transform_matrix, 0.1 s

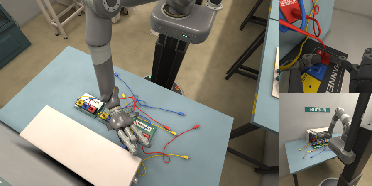R 696 70 128, 60 73 -31, -1 40 92, 23, tips 0 -25 158, 30 122 159, 0 21 160, -30 122 160. Base. Camera 778 136 839, -44 -20 -87, -43 90 1
matrix: -0.798 -0.008 0.602 0.696 0.550 0.399 0.734 0.070 -0.246 0.917 -0.314 0.128; gripper: 0.023; thumb: 0.000 -0.025 0.158; index: 0.030 0.122 0.159; middle: 0.000 0.021 0.160; ring: -0.030 0.122 0.160
base: 0.000 0.000 0.000

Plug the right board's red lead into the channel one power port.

matrix: -0.821 -0.006 0.571 0.681 0.522 0.397 0.755 0.052 -0.231 0.918 -0.323 0.143; gripper: 0.026; thumb: 0.000 -0.027 0.159; index: 0.030 0.126 0.156; middle: 0.000 0.022 0.161; ring: -0.030 0.126 0.155
base: 0.000 0.000 0.001
